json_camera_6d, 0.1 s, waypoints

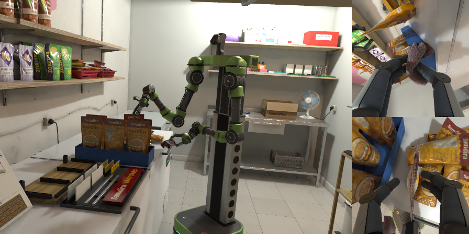R -309 -9 2100, -52 85 2, -26 -18 95, 45, tips 0 -32 146, 12 30 147, -12 30 146. L -35 177 2069, -96 12 -25, 20 93 -30, 1, tips 0 13 145, 12 -6 147, -12 -5 146. Base. Camera 1477, 6 -98 -17
{"right": {"position": [-0.309, -0.009, 2.100], "rotation": [-0.813, -0.489, -0.317, -0.263, -0.177, 0.948], "gripper": 0.045, "thumb": [0.000, -0.032, 0.146], "index": [0.012, 0.030, 0.147], "middle": [-0.012, 0.030, 0.146]}, "left": {"position": [-0.035, 0.177, 2.069], "rotation": [-0.192, 0.339, 0.921, 0.195, 0.933, -0.302], "gripper": 0.001, "thumb": [0.000, 0.013, 0.145], "index": [0.012, -0.006, 0.147], "middle": [-0.012, -0.005, 0.146]}, "base": [0.000, 0.000, 0.000]}

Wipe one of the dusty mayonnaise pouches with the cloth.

{"right": {"position": [-0.291, -0.081, 2.085], "rotation": [-0.713, -0.632, -0.305, -0.253, -0.174, 0.952], "gripper": 0.041, "thumb": [0.000, -0.029, 0.146], "index": [0.012, 0.027, 0.147], "middle": [-0.012, 0.027, 0.146]}, "left": {"position": [-0.035, 0.176, 2.069], "rotation": [-0.193, 0.336, 0.922, 0.193, 0.934, -0.300], "gripper": 0.000, "thumb": [0.000, -0.011, 0.133], "index": [0.012, 0.013, 0.137], "middle": [-0.012, 0.013, 0.138]}, "base": [0.000, 0.000, 0.000]}
